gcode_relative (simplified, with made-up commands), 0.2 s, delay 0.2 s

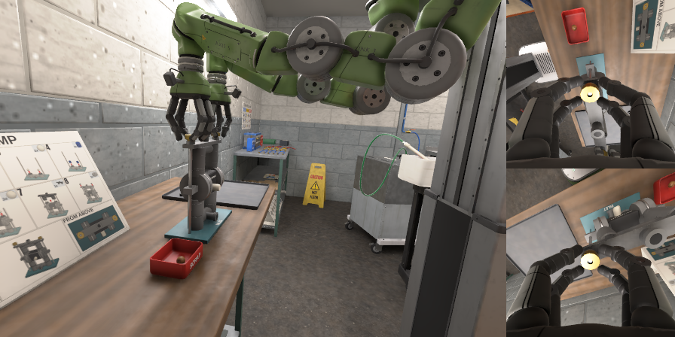R 576 -151 275, 0 0 -100, 38 93 0, 22, tips 19 -18 146, 18 20 147, -18 19 146, -18 -19 146. L 583 39 275, 0 0 -100, 98 -22 0, 22, tips 18 19 147, 18 -19 146, -18 -21 147, -18 18 146. Base. Camera 334 648 318, 14 -97 -18, -99 -15 6

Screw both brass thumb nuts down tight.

T1 G91 G1 X0.0 Y0.0 Z0.0 A0.0 B0.1 C1.3 S20.8
T2 G91 G1 X-0.2 Y-0.4 Z0.5 A0.0 B0.0 C1.8 S21.6
